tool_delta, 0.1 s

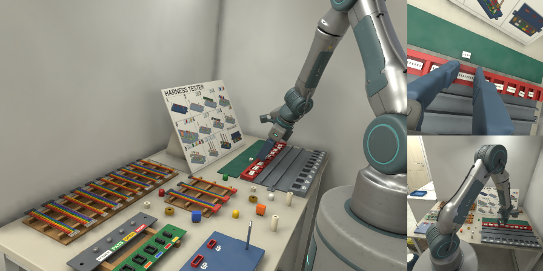R 268 426 1142, -29 90 32, 47 -16 87, 32. Base. Camera 466, 3 31 95, 100 -8 0

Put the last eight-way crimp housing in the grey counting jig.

R499499501500500500515 B500500500
